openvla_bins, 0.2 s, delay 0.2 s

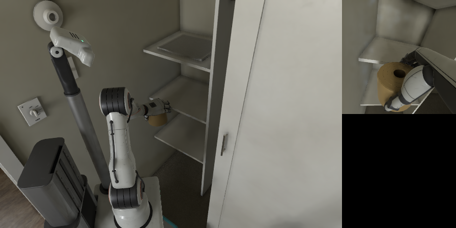R -99 -12 1484, 5 38 92, 80 -57 19, 129, tips 21 -9 177, 30 144 177, 6 139 178, -18 136 172, -39 137 151. Camera 1798, -4 -77 -64

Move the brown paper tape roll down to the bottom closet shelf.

126 162 157 119 131 138 213 128 128 128 128 128 128 128 128 128 128 128 128 128 128 128
